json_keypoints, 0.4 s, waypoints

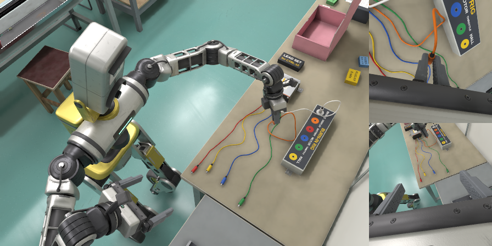R 363 -184 413, 25 78 -57, 95 -30 1, 110. L 526 370 122, 29 -14 -95, 63 -72 30, 11. Base. Camera 612 -349 1163, -32 44 -84, 86 50 -7
{"right": {"points": [333.0, -277.4, 482.3, 301.3, -164.3, 412.9, 425.2, -203.5, 414.0]}, "left": {"points": [491.0, 386.8, 235.8, 536.0, 358.8, 127.0, 516.5, 381.1, 117.7]}, "base": [0.0, 0.0, 0.000]}

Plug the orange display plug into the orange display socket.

{"right": {"points": [333.0, -277.4, 482.3, 301.3, -164.3, 412.9, 425.2, -203.6, 414.0]}, "left": {"points": [513.8, 474.2, 223.2, 582.1, 461.6, 124.8, 575.4, 479.9, 119.8]}, "base": [-0.1, 0.0, 0.000]}
